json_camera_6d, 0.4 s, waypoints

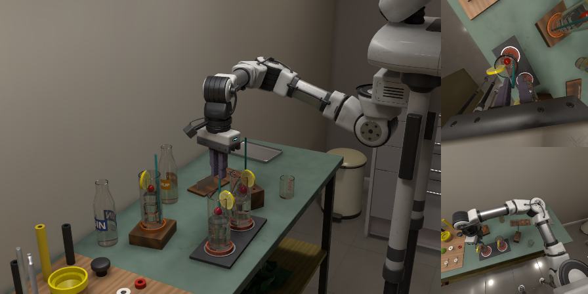R -5 66 1449, 1 93 36, -73 -24 64, 16. Base. Camera 1701, -1 -92 -39
{"arm": {"position": [-0.005, 0.066, 1.449], "rotation": [-0.680, 0.272, -0.681, -0.733, -0.243, 0.635], "gripper": 0.016}, "base": [0.000, 0.000, 0.000]}

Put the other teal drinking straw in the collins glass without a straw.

{"arm": {"position": [-0.005, 0.060, 1.447], "rotation": [-0.680, 0.272, -0.681, -0.733, -0.243, 0.635], "gripper": 0.016}, "base": [0.000, 0.000, 0.000]}
